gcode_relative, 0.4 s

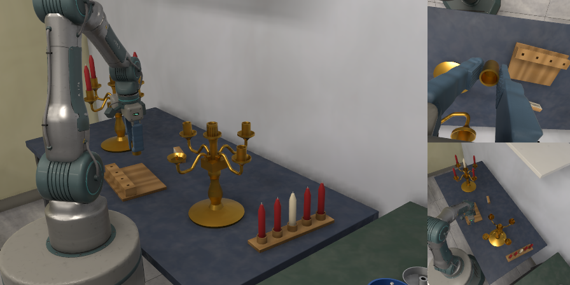R 345 238 225, 2 2 -100, 25 97 3, 28. Base. Camera -385 -1073 841, 58 72 -39, 77 -64 -5

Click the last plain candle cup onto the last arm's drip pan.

G91 G1 X15.1 Y-96.2 Z45.0 A0.0 B0.0 C0.0 S0.0
